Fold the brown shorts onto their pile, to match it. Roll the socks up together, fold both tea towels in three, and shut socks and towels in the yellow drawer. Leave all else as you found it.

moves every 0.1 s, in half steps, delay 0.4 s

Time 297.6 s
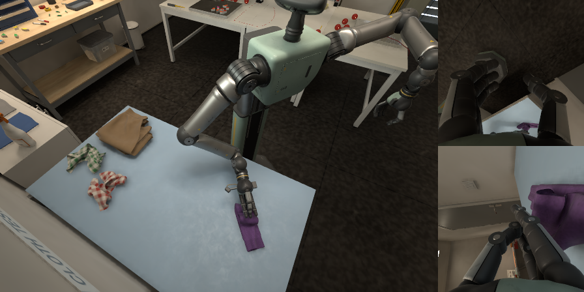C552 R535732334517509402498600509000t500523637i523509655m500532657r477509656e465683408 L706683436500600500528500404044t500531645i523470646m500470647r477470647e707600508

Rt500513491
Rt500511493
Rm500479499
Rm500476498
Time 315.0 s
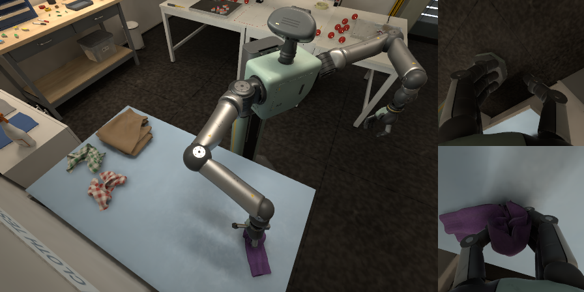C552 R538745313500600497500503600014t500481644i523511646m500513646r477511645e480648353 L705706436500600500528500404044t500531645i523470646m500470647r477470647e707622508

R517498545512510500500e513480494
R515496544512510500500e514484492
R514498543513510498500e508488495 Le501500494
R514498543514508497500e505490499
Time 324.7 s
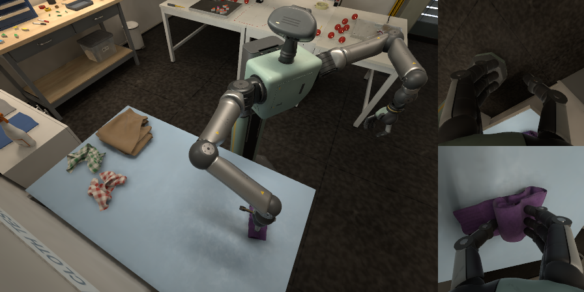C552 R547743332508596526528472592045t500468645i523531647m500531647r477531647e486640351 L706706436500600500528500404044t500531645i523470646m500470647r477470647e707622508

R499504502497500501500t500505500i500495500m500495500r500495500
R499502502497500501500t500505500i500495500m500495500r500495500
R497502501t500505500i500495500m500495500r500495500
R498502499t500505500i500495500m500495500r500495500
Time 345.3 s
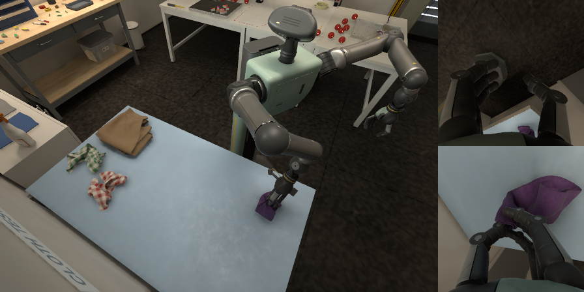C552 R562729347461586468565551556000t500493645i523496644m500511648r477495644e546616351 L706706436500600500528500404044t500531645i523470646m500470647r477470647e707622508

R533512520489520514500e590520552
R533514520489518514500e585528556
R535516519491514515500e582538558
R538518518493512515500e572546555
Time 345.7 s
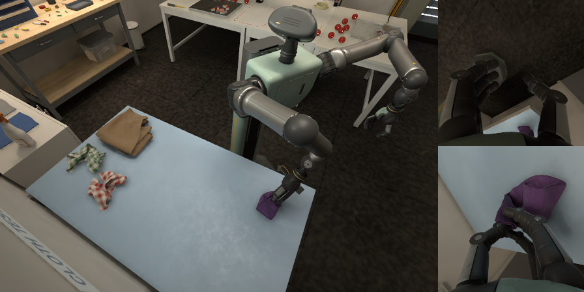C552 R569730352446578469566563541000t500493645i523496644m500511648r477495644e568617361 L706706436500600500528500404044t500531645i523470646m500470647r477470647e707622508

R532516512496510511500e553544544
R520514510496506507500
R509506505498504503500
hold
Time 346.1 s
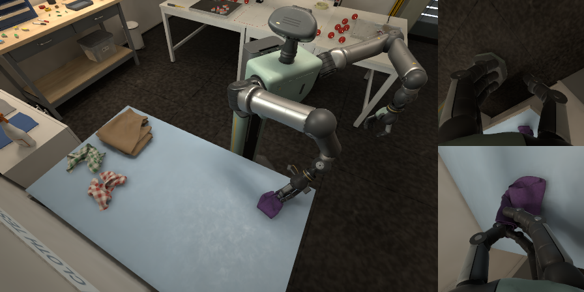C552 R576734356433569471562573528000t500493645i523496644m500511648r477495644e585625373 L706706436500600500528500404044t500531645i523470646m500470647r477470647e707622508

hold
hold
R500500507500498500500
R504500512499498497500
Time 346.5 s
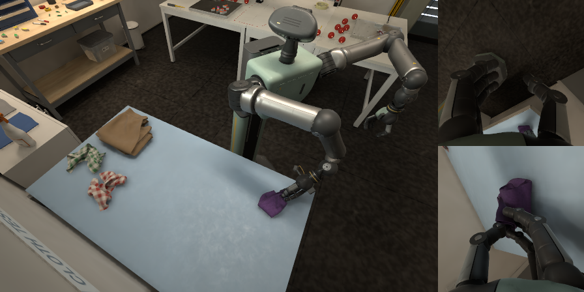C552 R581736357429564473560576524000t500493645i523496644m500511648r477495644e589629376 L706706436500600500528500404044t500531645i523470646m500470647r477470647e707622508

R509502520499498497500
R510504522499496497500
R512506523502496497500
R512506523502496497500
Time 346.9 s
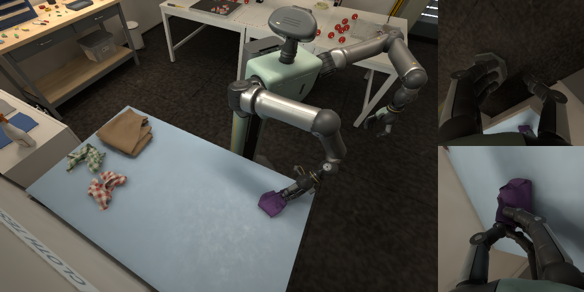C552 R581736359429565472560576524000t500493645i523496644m500511648r477495644e589629377 L706706436500600500528500404044t500531645i523470646m500470647r477470647e707622508

R513508522501496498500
R513508522
R514510520500496500500
R513510517499496497500e509520508
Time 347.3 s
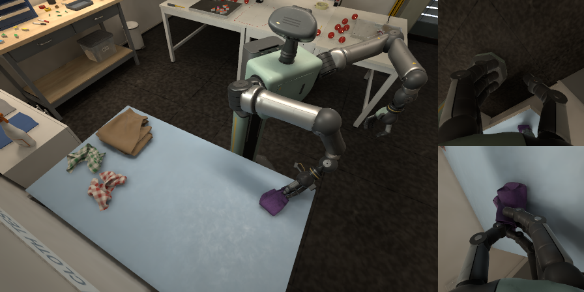C552 R585737363431567471561575526000t500493645i523496644m500511648r477495644e591630379 L706706436500600500528500404044t500531645i523470646m500470647r477470647e707622508

R509510512e505518503
R505508508501498498500e503514502
hold
hold
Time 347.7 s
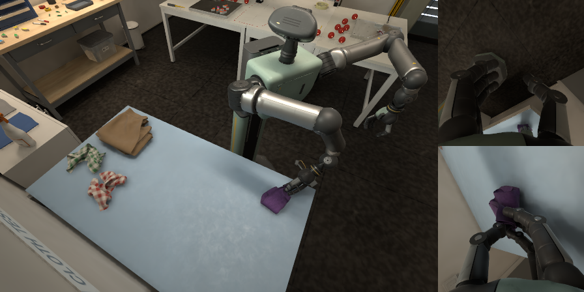C552 R588740368433567469561574528000t500493645i523496644m500511648r477495644e593633381 L706706436500600500528500404044t500531645i523470646m500470647r477470647e707622508

R496498502
hold
hold
hold
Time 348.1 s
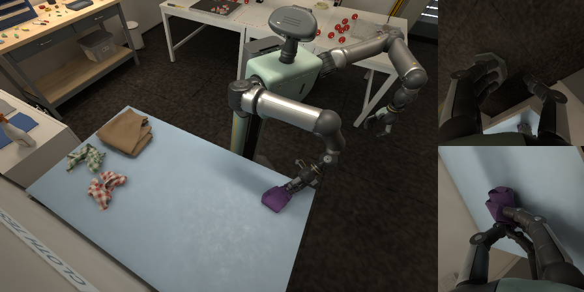C552 R589741368433567468561574529000t500493645i523496644m500511648r477495644e593634381 L706706436500600500528500404044t500531645i523470646m500470647r477470647e707622508

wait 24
R497490501501500494500
R495478501504502489500
R488466500508502484500
R485460498510502480500e448430459
R481456496512504477500e442422465
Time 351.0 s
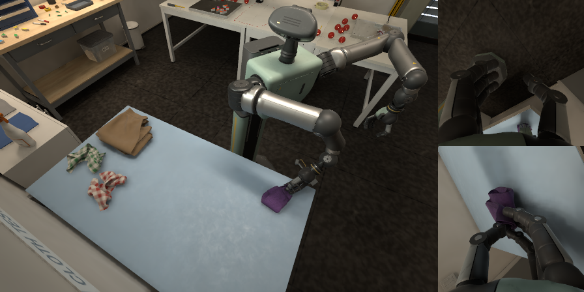C552 R589740369434569469562573529000t500493645i523496644m500511648r477495644e592633380 L706706436500600500528500404044t500531645i523470646m500470647r477470647e707622508

R480456498512504477500e431426463
R479458499510504476500e423436461
R477458496510504476500
R474454493510504476500
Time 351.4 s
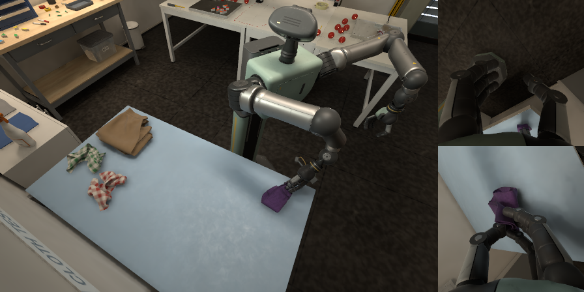C552 R587734368443578473571563532000t500493645i523496644m500511648r477495644e581619372 L706706436500600500528500404044t500531645i523470646m500470647r477470647e707622508

R469454493512506477500
R467454492510506476500e384470463
R470456491510506476500e382482467
R474466493510506476500e389486475
